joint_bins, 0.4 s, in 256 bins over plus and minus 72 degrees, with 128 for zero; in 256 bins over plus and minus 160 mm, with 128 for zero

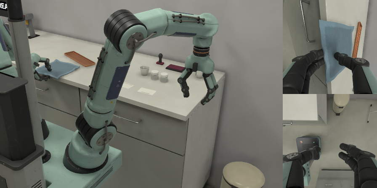R joints 21 -7 0 104 -46 91 49, 385 -475 182, 0 0 -100, -5 -100 0, 58, tips 0 -41 177, 15 39 178, -15 39 178. L joints 38 2 -5 137 100 22 25, 491 480 10, 72 0 -69, 69 0 72, 24, tips 0 24 177, 15 -22 178, -15 -23 178. Torso joints 438. Camera -684 -843 766, 77 44 -46, 51 -86 2

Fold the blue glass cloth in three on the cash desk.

128 128 128 128 128 128 128 97 128 128 128 128 128 128 128 128 128 126 126 130 124 96 117 169 15 128 123 128 128 134 128 128 132 128 128
